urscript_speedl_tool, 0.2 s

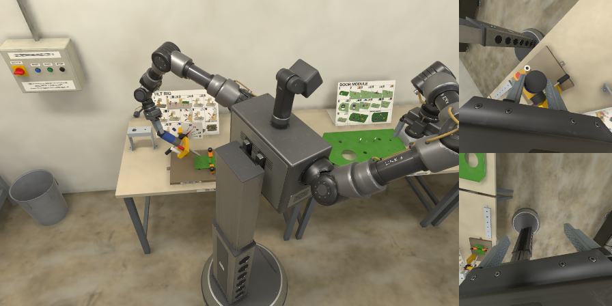R 648 689 738, 0 100 0, 52 0 -85, 110. L -341 1041 1180, 34 86 -37, -57 51 64, 41. Base. Camera 1341, 2 71 70, 100 -3 0

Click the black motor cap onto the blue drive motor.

speedl(in_tool([0.000, 0.000, 0.000, 0.00, 0.00, 0.00]), a=5) # right
rq_move(0) # right
speedl(in_tool([0.004, 0.000, -0.008, 0.00, 0.00, 0.00]), a=5) # left
rq_move(181) # left
set_base([0.000, 0.000, 0.00])
